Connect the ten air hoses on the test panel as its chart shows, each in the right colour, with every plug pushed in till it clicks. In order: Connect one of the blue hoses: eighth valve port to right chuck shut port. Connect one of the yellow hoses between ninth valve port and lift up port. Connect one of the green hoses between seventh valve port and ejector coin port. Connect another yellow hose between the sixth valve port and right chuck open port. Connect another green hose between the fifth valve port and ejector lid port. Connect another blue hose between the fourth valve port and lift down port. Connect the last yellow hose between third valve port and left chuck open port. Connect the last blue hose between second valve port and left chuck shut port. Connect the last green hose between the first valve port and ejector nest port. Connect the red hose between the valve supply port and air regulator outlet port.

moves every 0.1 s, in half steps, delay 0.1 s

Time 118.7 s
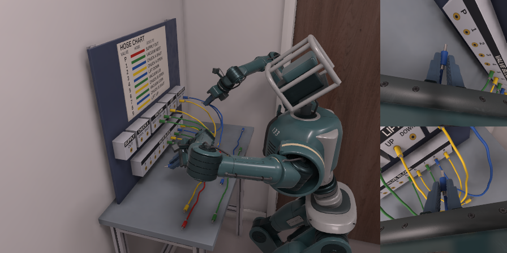C526 R507634588442574535558507581013e594597619 L468670516438569537496450586012e500611424

R442494507499472502500 L485508579516536507500
R445498506499474502500 L491508581516536507500
R447504507499478502500 L499508587515534506500
R448510508499480502500 L505508592513528506500
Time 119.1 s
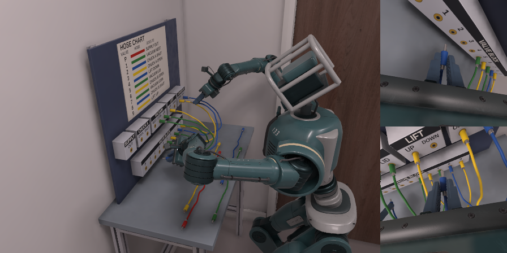C526 R495634590436574523542508590013e591600620 L466671533447561559520441578012e497617429

R452516510499484502500 L514508598508516501500e484514572
R457522509499488502500 L521508597504506500500e488506587
R463528510 L519506581
R470532509 L514504558
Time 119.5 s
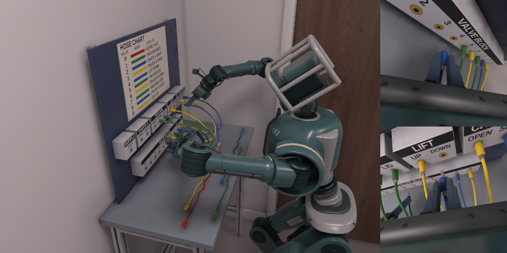C526 R484639592434573517534508594013e586603620 L470673554451558565527438574012e495620445

R482522505 L509502530
hold
hold
L500500500
hold
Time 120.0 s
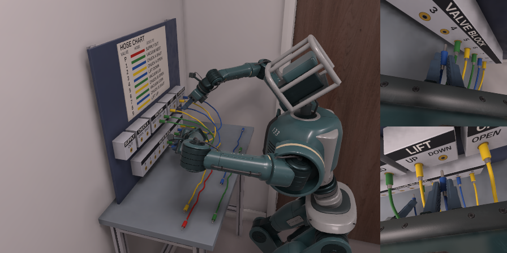C526 R483641593434573517534508594013e585604620 L470673556451558565526438574012e495620449

hold
R494498508500498500500 L493502497
R488496517500496500500 L485504495
R481498518498496499500 L477504498
R478500514e491496496 L477502503500498500500
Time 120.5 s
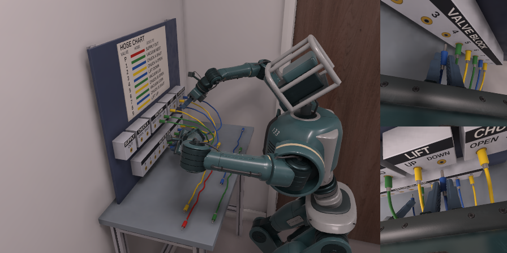C526 R481641595434573516532509594013e584605621 L467674556451558565526438574012e495621449

R476500509 L478500506
R477500507 L477500507
R479500508 L475500507
R479498508501500503500 L476500505501500503500
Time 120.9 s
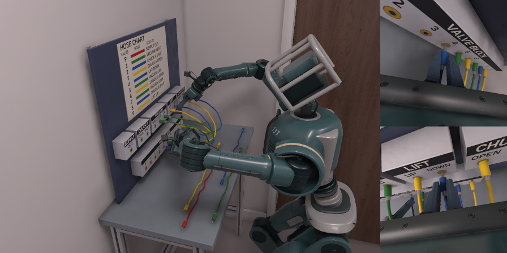C526 R476641597434574515531509595013e581605619 L463674557451558565526438574012e495621450

R475498511504500506500 L470496504502496505500
R477496512503500508500 L466494503501494507500
R475496513502502510500 L465492500501494507500
R475496513501502512500 L461492500503494508500
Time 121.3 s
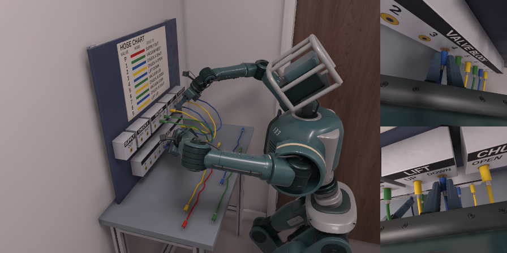C526 R474641598433572516531509595013e580605619 L460674558450557565527439574013e495621451

R480496511 L463492499
L470492498502494505500
R488496508502500501500 L483496499501496503500
R495498502500500496500 L497500501499500497500
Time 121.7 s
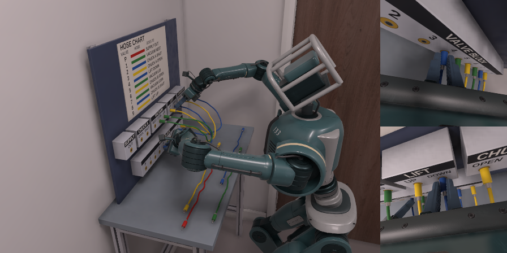C526 R474641598433573515531509595013e580605619 L460674558450557565526438574012e495622451

L499500502
R493500501
R493500501
hold
R497502501500500500500
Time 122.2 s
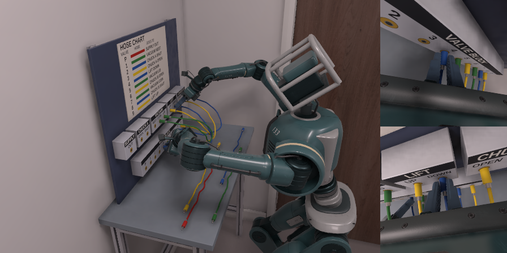C526 R474641598434574515532509594013e580605619 L460674558450558565526438575012e495621452

hold
hold
hold
R500500500
hold
hold
hold
R500500500500500500510 L499500502500500500510
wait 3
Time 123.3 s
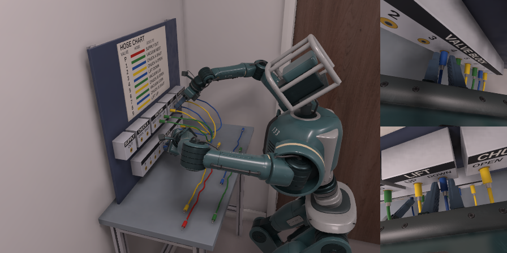C526 R474641598434574515532509594023e580605619 L460673558450558565526439575022e495621452

hold
R502490501 L498492490
R504472500 L494480480
R515456496 L485484459
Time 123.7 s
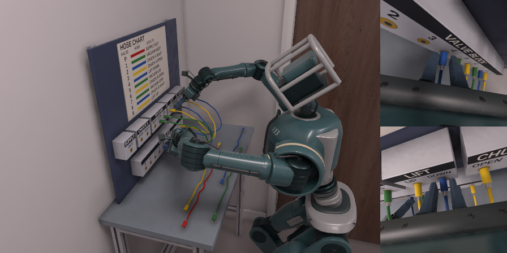C526 R475639598434574515532509594023e580604619 L460672557450558565526438575022e495620450

R528450491 L478506436
R543458486500504500500 L476522420496494498500
R555468480500512500500 L482524416493486497500
R562482477503522499500 L492520418489476495500e507492459
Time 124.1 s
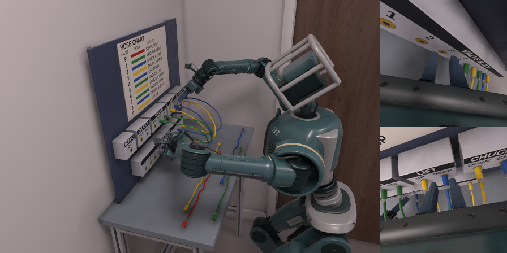C526 R482630596434574517534509594023e585601619 L456674543449559562523439576022e495620437

R568494475503530499500 L498522420485468494500
R573506473502534496500e518470488 L503520423485464494500
R578514471502536496508 L509518425485464494500
R581524470502538496500 L513516425484464493500
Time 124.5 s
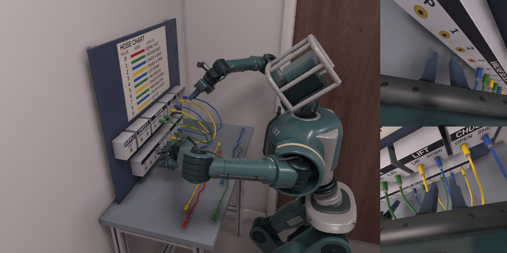C526 R497629590440574532554507584023e590595617 L456678526439567543502447585022e496618432

R581534470502540496500 L516516428484464491500
R581544470502540496500 L520514430484464491500
R580550472502540496500e484472476 L524512432484464493500e505482502
R578558476502540496500e479474473 L527510433484464493500
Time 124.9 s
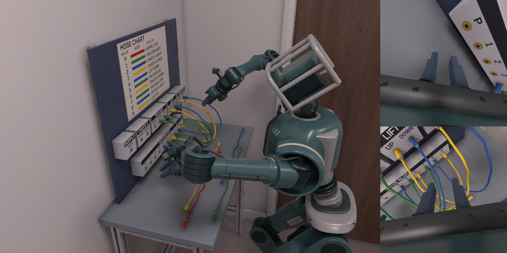C526 R514636583453574548575505566031e588590613 L459682511436574519477457587022e497616430

R575564478502540496500e469480471 L529508439484464493500
R568574484502540496500e459490473 L531510439484464493500
R561580490502540496500e450498474 L532510442484464493500
R552586497501538498500e445508476 L531506444484464491500
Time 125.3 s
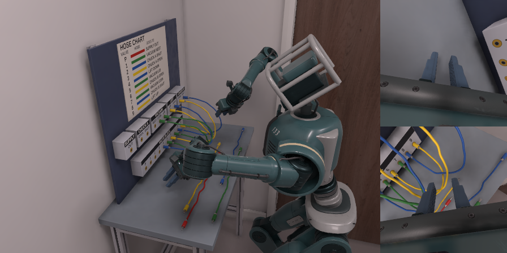C526 R529650579470574561591503541031e580588607 L466684497438578493452469582022e498614432

R541592505501536498500e441520481 L532506446484464491500
R533596515499532497500e445534491 L533506449484466493500
R530596522499526497500 L534506452484466493500
R525586528501518498500 L533504455484464493500
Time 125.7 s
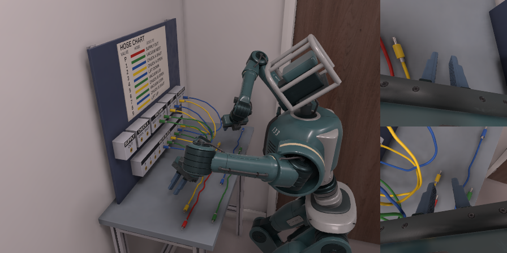C526 R539673581489573567599501515031e568594605 L474685485449579467429483568022e497613434

R521578536500512500500 L532502457484464493500
R488558538 L530502461484464491500
R438536536 L528502466484464491500
R417518529 L525502472485466494500e498498523
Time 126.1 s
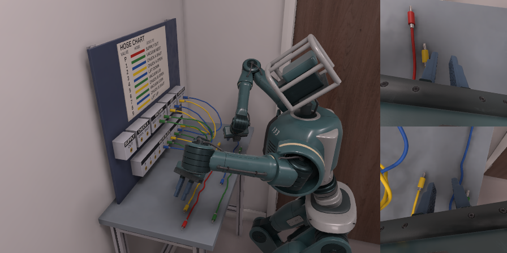C526 R538685588493573568600500510031e565602609 L479685477463577448414493551022e497614438

R429508523e486506492 L522502475485470494500e501484527
R457502514500500500500 L516498483489478495500e503484523
R482500505
hold
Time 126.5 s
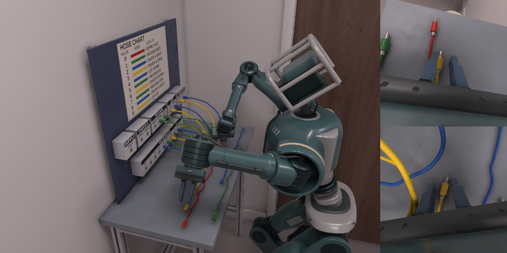C526 R526687593494573568600500509031e563604607 L483685473477573435406500534022e497612442

hold
R498502499 L499502502500500500497
R499516497 L504518506502496501500
R499532497500498500500e487528505 L506536511502494501500
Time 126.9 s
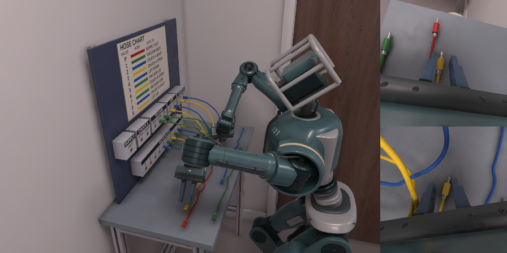C526 R525687593493573568600500510031e562604607 L483686473477573435406500533019e497613442

R498536499e488542512 L502538510
R498532499e491536511 L498528505
R500516500 L497514501
hold
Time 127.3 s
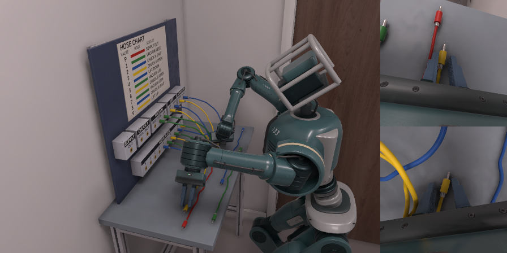C526 R525694592493573568599500511031e560611609 L484693475479573435405500531019e496617445

R500500500
R500502500498500499488 L500500500500500500480
hold
hold
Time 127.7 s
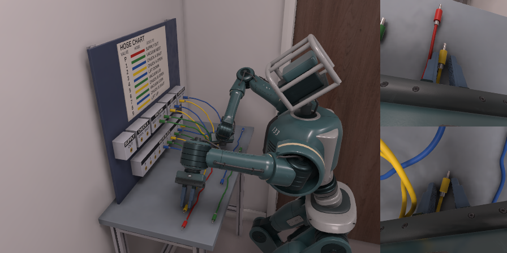C526 R525694592493574567599500511021e560611609 L484693474479573435405500531014e495617445

R500500500500500500497
hold
hold
R500500500501500498492
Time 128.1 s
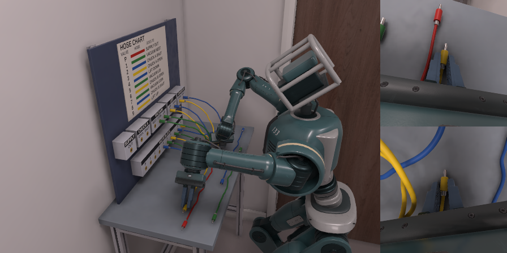C526 R525694592492574567599500511017e560611609 L484693475479573435405500531012e495617445

R500500500501500498492
R500500500500500500493
R501500503502500501493
R501500503502500501494
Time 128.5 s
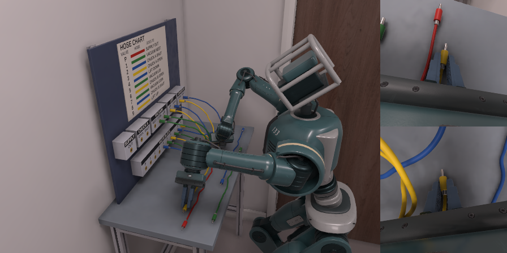C526 R525694592493574567599500511013e560611609 L484693475479573435405500531012e495617445

hold
hold
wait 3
R502480501 L503478497
R508458497 L505454498
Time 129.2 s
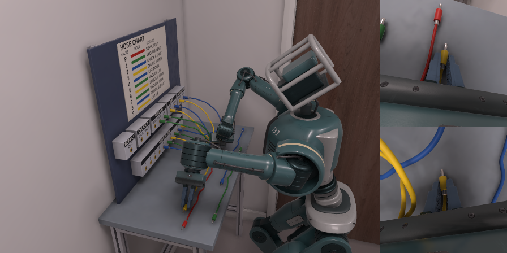C526 R525693592493573568599500511013e561610609 L484691475479573435405500531012e496616445

R529438489 L508436497
R553430480 L508428497500502500500e518448488
R558422467500498500500 L505434504504510502500e525438493
R550420456499494502500 L497450516507520503500e523450493
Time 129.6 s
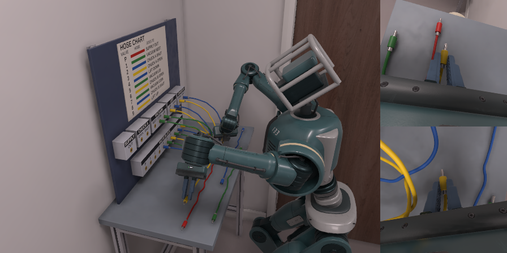C526 R534678588491573567599501512013e567602610 L485677475476574437406499534012e499605442

R530420452497492503500 L490468524509530504500e515470491
R508422451496488505500e527438475 L484478532513534506500
R492428453493484506500e531434470 L480486539512536507500
R483434455492480509500e533452480 L478496545512536507500
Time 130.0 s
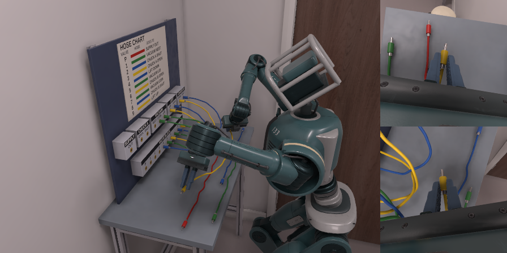C526 R537662577483575564598505520013e573590605 L482672481460577451417491555012e502600440

R472438459491476511500e531472494 L476504550513536506500
R464442462490474513500 L474508554515536506500e493516490
R457448464490472513500 L473510556515538506500e491522492
R450450465490470513500 L472512558515538506500
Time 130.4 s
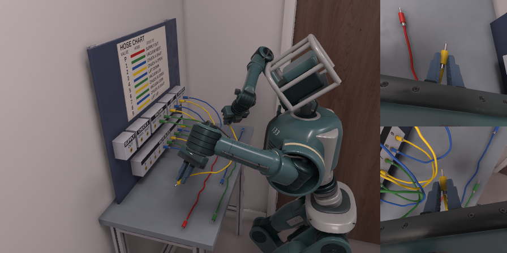C526 R529649569465577553591515537013e579585605 L477673492445579471435482574012e501603439

R444454469489468515500 L472514560515536506500
R439458471486468516500 L473514560512536507500
R434464471486468516500 L473512562512536507500
R431468474488466517500 L474510563515536506500
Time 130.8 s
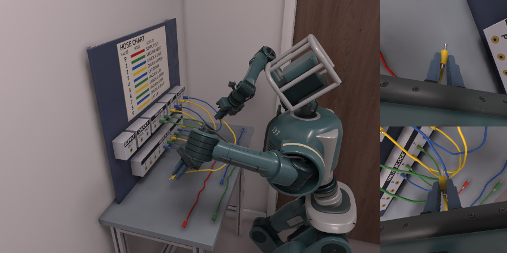C526 R518641564448576539580527553013e581588608 L472676504438578491455473585012e499606439

R428470475488466517500 L476508564515538506500
R427472477487468514500 L478506565513536506500
R424476480487468514500 L478504565513536506500
R426480480489468515500 L481502564515536506500
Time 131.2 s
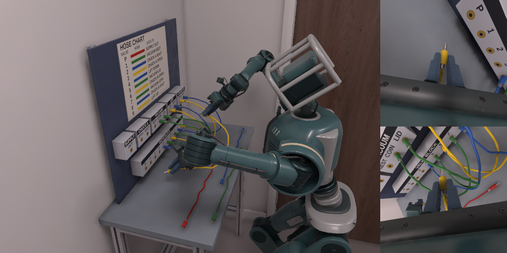C526 R503635558433572518562540568013e580594612 L467677518435574516480463591012e498610439

R427482481489470515500 L485498563515536506500
R429482482489472515500 L492494564515536506500e496514500
R434484486490474513500 L495490566512538507500e497510503
R442486488491478511500 L501488566512536507500e497510507
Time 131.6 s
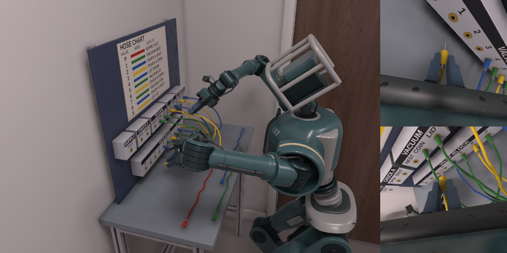C526 R487631555425566497541551575013e576600614 L464677531439569540506453588012e497613439

R450490489492480509500 L508484567513534506500e497508512
R460492491492484508500 L512480562511528505500
R476494494496492505500 L509484539507516503500
L504494515
